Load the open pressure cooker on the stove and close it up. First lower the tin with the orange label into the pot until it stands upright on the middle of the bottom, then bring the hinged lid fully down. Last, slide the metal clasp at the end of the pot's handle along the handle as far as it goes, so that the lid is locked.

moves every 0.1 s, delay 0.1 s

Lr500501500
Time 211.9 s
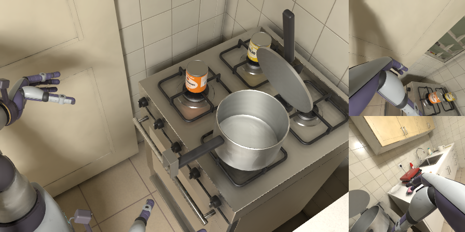C555 R501681311553543573582494444106t516488636i528615637m506616638r482616634 L428682396581542539553473419105t517512636i528385637m505384638r482384634

L506501505501501502500
L516503514501503506500i500501500
L526506522502506509500t500497501i500502501m500501500
L532507528504507510500t500492502i500504501m500503500r500501500
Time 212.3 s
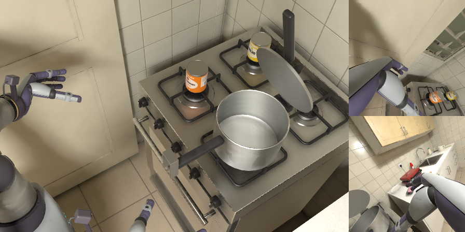C555 R501681311553543573582494444106t516488636i528615637m506616638r482616634 L433683400580547537552477418105t517512636i528386637m505384638r482385634

L536507531504508510500t500498501i500502501m500501500
L537507532504509510500t500501500i500501500m500501500r500501500
L539508534505509511500i500499500
L540509534506510510500t500501500m500501500r500501500
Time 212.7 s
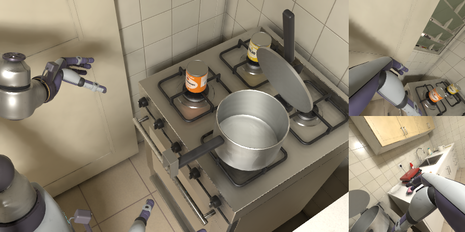C555 R501681311553543573582494444106t516488636i528615637m506616638r482616634 L448687413576558530543489411105t516510636i528388638m505386638r483386634

L538510533505510510500
L539510534505510510500
L539511533505509510500t500498501r500501500
L539512532505509511500t500493502i500503501m500502500r500501500
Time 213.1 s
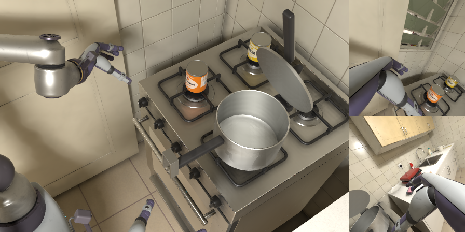C555 R501681311553543573582494443106t516488636i528615637m506616638r482616634 L465692428570567523530501405105t517510636i528388638m506387638r483387634

L540513531505510511500t500499500i500499500m500501500r500501500
L540514530504510511500t500494501i500504501m500504500r500501500
L542517530504511512500t500503499i500501499m500501500r500501500
L541518528504511513500t500499500i500501500m500501500r500501500
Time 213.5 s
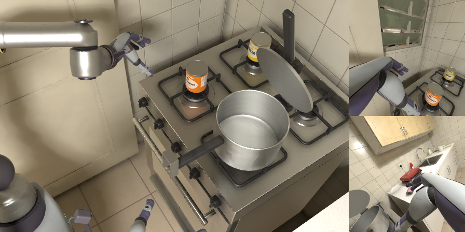C555 R501681311553543573582494443106t516488636i528615637m505616638r482616634 L482699441560578517515510402098t517504638i528390639m505389638r483388634

L541520526504510513500t500503499r500501500
L540522522504510512500m500501500
L536522518504509510500i500501500r500501500
L529519513503508508500
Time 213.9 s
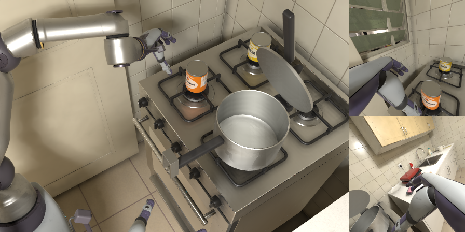C555 R501681311553543573582494443106t516488636i528615637m505616638r482616634 L498709452547588512496516401100t517507637i528390638m505390638r483389634

L520513507502505506500
L509506503
L502501500
hold
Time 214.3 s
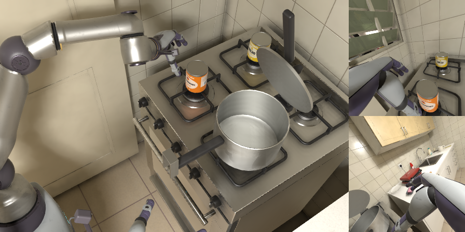C555 R501681311553543573582494444106t516488636i528615637m506616638r482616634 L505714454541590512489518402100t517507637i528391638m505390638r483389634

hold
L505504500500502501500
L512510500501504503500
L519517501501505505500
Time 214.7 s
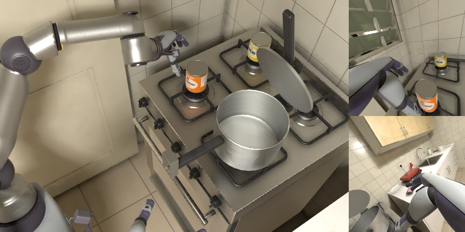C555 R501681311553543573582494444106t516488636i528615637m506616638r482616634 L506715454540591511487518402100t517507637i528391638m506390638r483389634

L523523501502506507500
L525526501502507507500
L524525500501506506500t500499500
L519521500501505504500t500493500i500505500m500506500r501506500
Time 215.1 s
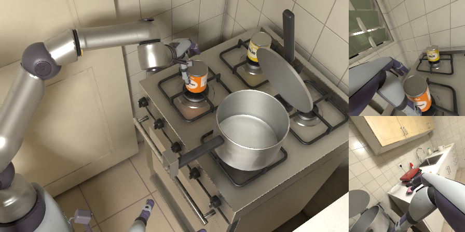C555 R501681311553543573582494443106t516488636i528615637m506616638r482616634 L516725455532594510476518405100t517507637i528391638m506390638r483389634

L514516499501503503500t500488500i499511500m500512500r501512500
L509510499t500488500i499511500m500512500r501512500
L504505499500501500500t499488500i499510500m500512500r501512500
Lt499488500i499510500m500512500r501512500
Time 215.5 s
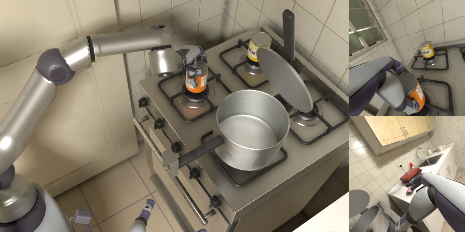C555 R501681311553543573582494444106t516488636i528615637m506616638r482616634 L521732454529595509472518406077t517495637i527401638m505402638r484401634

Lt500489500i499510500m500511500r501511500
Lt500499500i500498500m500500499r500503500
Lt500488500i500502500m500502499
Lt501477498i500508500m500505499
Lt501472497i499514499m500509499
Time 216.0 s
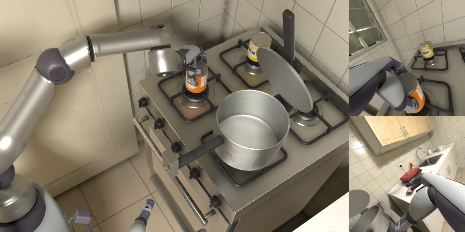C555 R501681311553543573582494444106t516488636i528615637m505616638r482616634 L521732454529595509472517406070t517492637i526405638m505405638r485410634

hold
Lt501473496i499515499m500512498r500502500
hold
Li499513499
Lt500472496
L501495497
L503487493500502500500
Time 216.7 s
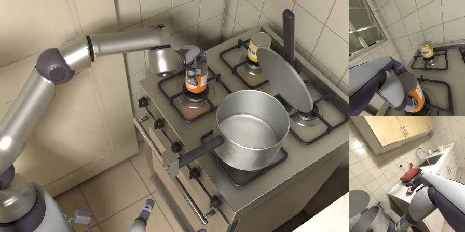C555 R501681311553543573582494444106t516488636i528615637m506616638r482616634 L521732454529595509472517406067t517490637i526407638m505406638r485411634

L505476487500503500500
L506468483500503500500
L507462479501504500500
L508458476501505500500
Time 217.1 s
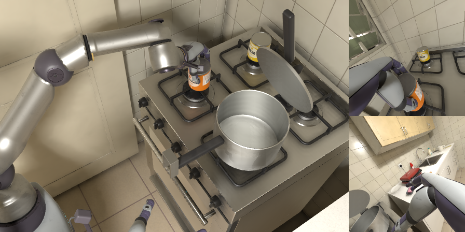C555 R501681311553543573582494444106t516488636i528615637m505616638r482616634 L523721448529595507468517407066t516490637i526409638m505406638r485411634

L509458473500506500500
L510459472500506500500
L511459470500506500500t503473496
L512462469500506500500
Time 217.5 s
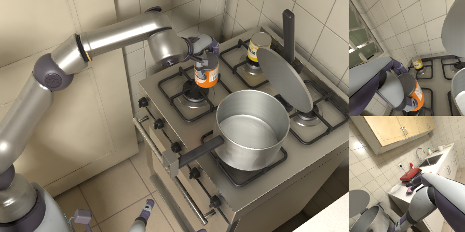C555 R501681311553543573582494443106t516488636i528615637m505616638r482616634 L528703436530595506460518410066t515490637i526409638m506406638r485411634

L514466467500507499500
L515473466501507499500
L515480468501506498500
L515487471500505498500
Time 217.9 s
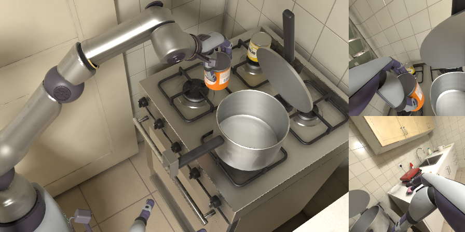C555 R501681311553543573582494443106t516488636i528615637m505616638r482616634 L534690422531595503451519415065t516489637i526409638m506406638r485411634

L510493481500503499500
L505497491
L500498499500501499500
hold
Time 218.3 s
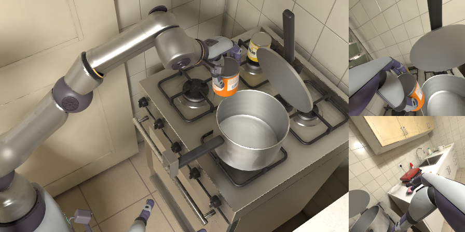C555 R501681311553543573582494444106t516488636i528615637m506616638r482616634 L538688415532595502448520417065t516489637i526409638m506406638r485411634

hold
L501499499
L503497492500501500500
L507497482500503500500
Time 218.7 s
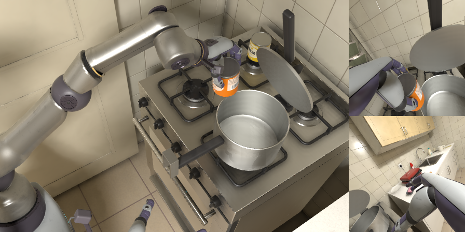C555 R501681311553543573582494444106t516488636i528615637m506616638r482616634 L538688415533594502448520417065t516489637i526409638m505406638r485411634

L510498475500505500500
L512500473500506500500
L514507470501507500500
L516516471501507501500
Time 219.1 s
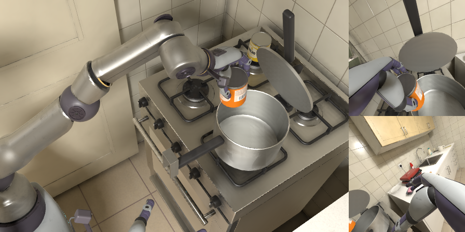C555 R501681311553543573582494443106t516488636i528615637m505616638r482616634 L543688404533594499441520421065t516489637i526409638m506406638r485411634

L517526476500506503500
L518537483500504504500
L516542490500503504500
L514542494500502503500t503473496
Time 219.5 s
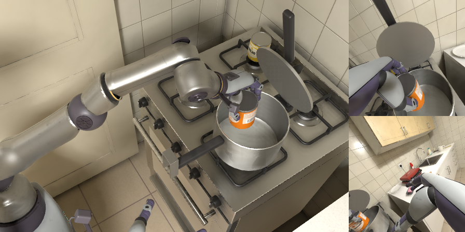C555 R501681311553543573582494444106t516488636i528615637m506616638r482616634 L550702394528596497435517426065t516489637i526409638m506406638r485411634

L512539497500502502500
L511535498500502502500
L509530499
L507527500
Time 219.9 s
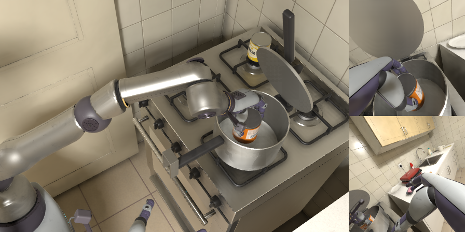C555 R501681311553543573582494444106t516488636i528615637m505616638r482616634 L555719393525597497432515428065t517489637i526409638m506406638r485411634

L505521501500500500500
L504517501500500501500
L503513500500501501500
L502510501t502479498i500508500m500509499
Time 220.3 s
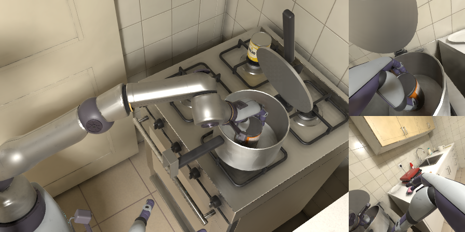C555 R501681311553543573582494444106t516488636i528615637m505616638r482616634 L557728393524597496432514428065t517489637i526409638m506406638r485411634

L501505501t500493500i500503500m500503500
Lt500501500i500499500m500499500r500499500
Lt500501500i500499500m500499500r500498500
Lt500502500i500499500m500498500r500497500
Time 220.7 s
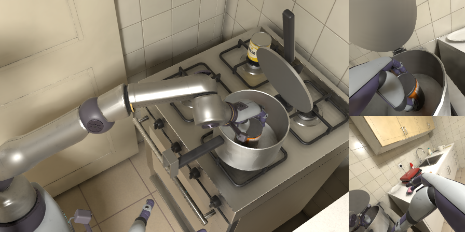C555 R501681311553543573582494444106t516488636i528615637m506616638r482616634 L558730394524597496431514429069t517491637i526407638m505404638r485411634

Lt500502500i500499500m500498500r500497500
L500501499t500506500i500495500m500494500r499493500
Lt499511500i501489500m500490500r499487500
Lt499511500i501486500m500490500r499486500
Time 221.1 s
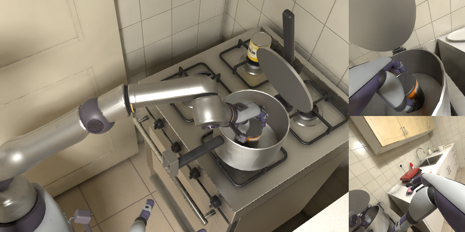C555 R501681311553543573582494444106t516488636i528615637m505616638r482616634 L558730393524597496431514429077t517495637i527403638m505400638r484405634

Li501492500m500494500
Lt500502500i500498500m500499500
hold
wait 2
R511498507498501498500t500502501i500499501m500499500r500498500 L499493500500498499500
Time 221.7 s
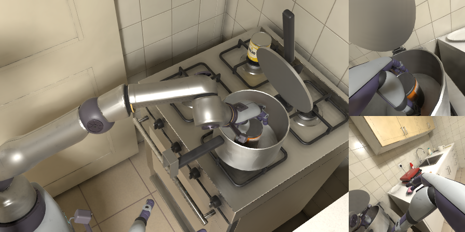C555 R501681311553543573582494444106t516488636i528615637m505616638r482616634 L558730393524597496431514429094t517504637i528394638m506393638r483393634

R524497513497502495500t500509502i500495501m500497500r500495500 L498486501500497497500
R535497517496500493500t500504501i500496501m500495500 L497479501501496496500
R540496517497498491500t500509502i500494501m500495500r500495500 L495474501501494495500
R542496515500496489500t500501500i500499500m500498500r500499500 L493466501501492494500
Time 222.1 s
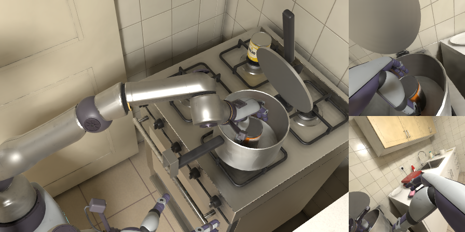C555 R510680315556542571581487443101t517494637i528611638m506613638r483612634 L557725394527596498435517426094t517504637i528394638m505393638r483393634

R541495513502494489500t500503500i500497500m500495500r500496500 L489461502500490493500
R536494510502493490500t500500499m500499500 L484459502500488491500
R532494510503492491500t500506501i500497501m500497500r500495500 L477458504500486490500
R528493510504492492500t500499499i500500499m500498500r500498500 L472462502499485491500
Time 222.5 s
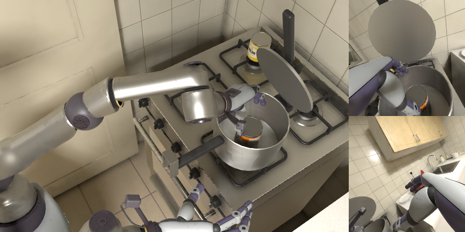C555 R528678321556533576583475450094t517497637i528607639m506608638r483608634 L553709395538592503449524418094t517504637i528394638m506393638r483393634

R526492511504492493500t500503499i500498499m500495500r500495500 L468468502498485491500t500499500i500502500m500501500r500501500
R524490511503491494500t500500499m500495500 L463473502498484491500t500496501i500503501
R522490512503491495500t500504500i500496500m500495500r500495500 L460478502498484491500t500498500i500502500m500502500r500502500
R522490514503491496500t500504500i499494500m500495500r500496500 L457483501497484491500t500496501i500502501m500501500r500502500
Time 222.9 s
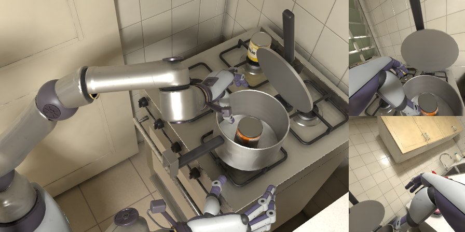C555 R539675326548525584586469460089t517500637i527605638m506604638r484603634 L540694396550586511472528408091t517503637i527395638m506394638r483394634

R522488516503490497500t500505500i499494500m500495500r500495500 L454487501497485492500t500489501i500506501m500503500r500503500
R521487517503490497500t500505500i500495500m500495500 L452491500497485492500t500498500i500502500m500503500
R521487519503490497500t500505500i499494500m500495500r500495500 L450493500496485491500t500496500i500502500m500502500r500503500
R520486521503491497500t500503500i500497500m500499500 L449496500496485492500t500506499i500496499m500501500
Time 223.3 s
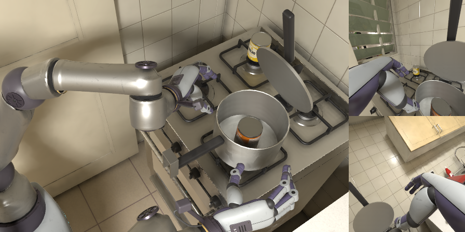C555 R548670332536519591590466472078t517505637i527599638m505599638r484598634 L521687397558579521498527404080t517495638i527400639m505397638r484397634

R519485523503491498500t500511500i499493500m500497500r500495500 L448498500496485492500t500501499i500501499m500504500r500503500
R519484526503490498500t500501500i500498500r500498500 L447499499496485492500t500500499
R519484528503489498500t500504500i499495500m500495500r500495500 L447501499496485492500i500503500m500505500r500504500
R518483530503489498500t500501500i500496500m500495500 L446503500496485492500m500501500
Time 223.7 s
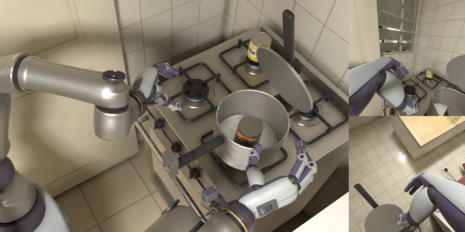C555 R557664342523515596592464484065t517512637i526593638m506595638r484593634 L499684397564571530523520405081t517497637i527399638m505400638r484400634

R517483531503489498500t500504500i500495500m500495500r500495500 L448503500496485492500t500491500i500506500m500503499r500503500
R516483534503489498500t500504500i500496500m500495500 L449503499496486492500t500498500i500502500m500502500
R515483536503489499500t500507500i500496500m500498500r500498500 L451504499496487492500t500496500i500504500m500504500r500503500
R512482538503489499500t501516498i499490499m500495499 L454504500497488493500t500496500i500502500
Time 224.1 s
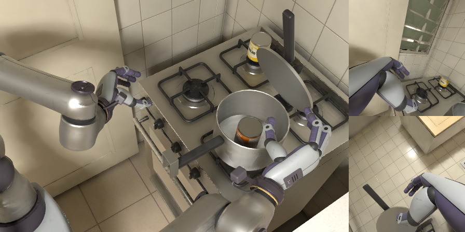C555 R564656356507511599592462498058t517514637i526588638m506589638r485588634 L476684397566564540545510411071t517491637i527404638m505403638r484403634

R511483539503489499500t500502500i500498500m500499500 L461504499497489495500t500489500i500506500m500504500r500503500
R509483541503490499500t499496500i500502500m500499500 L467504499497490496500t500499500i500503500m500502500r500502500
R507485539503491499500 L475503499498492496500t500494500i500504500m500504500
R502488533503492499500 L486502500t500505500i500499500m500500499
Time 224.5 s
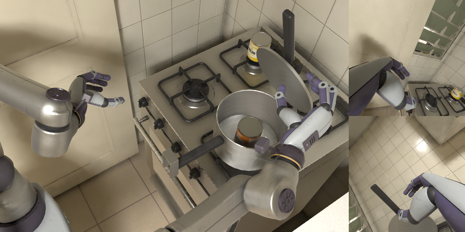C555 R568649373491508599591460511048t517521637i525584638m505587638r485588634 L458685397565558549559502419061t517485637i526408638m506407638r484406634

R500491527503494500500 L495501500i500499500m500499500
R500494516 Li500499500
hold
hold
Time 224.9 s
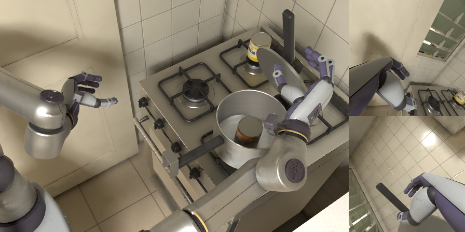C555 R569645385483505598590459518054t516516637i526587638m506587638r485588634 L455685397565557551562500421065t517489637i526408638m505407638r484406634

hold
R500498507501499499500
R501497514501498499500
R501497520502498500500
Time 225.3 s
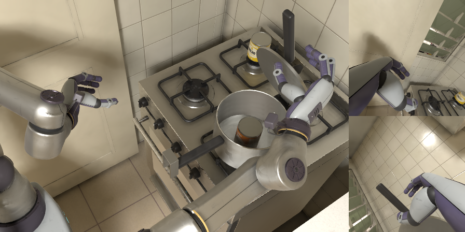C555 R569644385482504598589459518054t516516637i526587638m506587638r485588634 L455685397564557551562500421066t517490637i526408638m505407638r484406634

R500496521502498500500t500503500i500498500m500497500r500497500
R499497520502498499500t500509500i499492500m500492500r501492500
R499497517503499499500t500512500i499488500m500488500r501488500
R498498514502499500500t500511500i499488500m500488500r501488500
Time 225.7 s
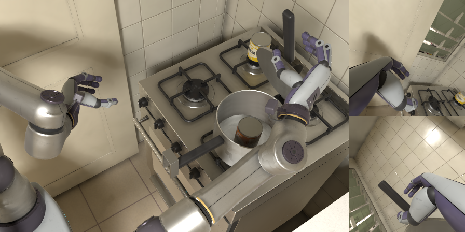C555 R569643394479502598588457520048t516519637i525584638m505584638r485585634 L455685397564557551562500421066t517490637i526408638m505407638r484406634

R498499510501499500500t500510500i499488500m500488500r501488500
R500500505t500508500i500495500m500495500r500495500
R500500502501500500500t500503500i500495500m500496500r500495500
Rt500503500
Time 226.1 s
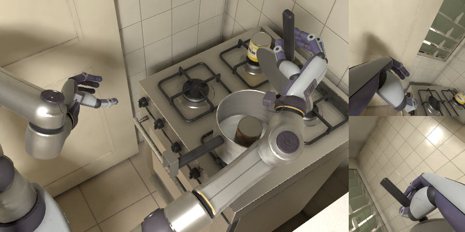C555 R568642399478500598588457520021t516532637i524570638m506570638r486571634 L455685397564557551562500421066t517490637i526408638m506407638r484406634

Rt500502499i500497499m500498499
Rt500501500i500499500m500499500
Rt500501500
Rt500503499r500496500
Rt501507498i500497499m500499499r500495500
